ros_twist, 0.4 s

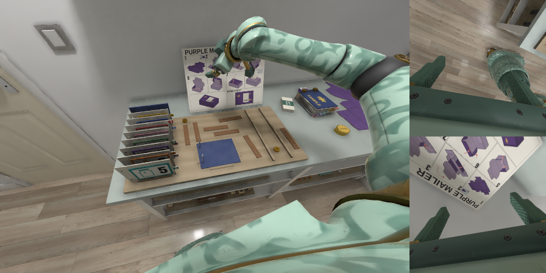R 661 -267 275, 84 8 -54, -45 66 -60, 110. L 368 435 264, 0 0 -100, 0 -100 0, 110. Base. Head -21 51. Camera 154 -27 505, 58 -22 -78, -36 -93 0

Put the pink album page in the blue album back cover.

right_twist: {linear: {x: 0.024, y: 0.164, z: 0.124}, angular: {x: -0.62, y: -1.15, z: 0.89}}
right_gripper: {position: 0.110}
left_twist: {linear: {x: 0.000, y: 0.000, z: 0.000}, angular: {x: 0.00, y: 0.00, z: 0.00}}
left_gripper: {position: 0.110}
cmd_vel: {linear: {x: 0.000, y: 0.000}, angular: {z: 0.000}}
head: {pan: 0.00, tilt: 0.00}
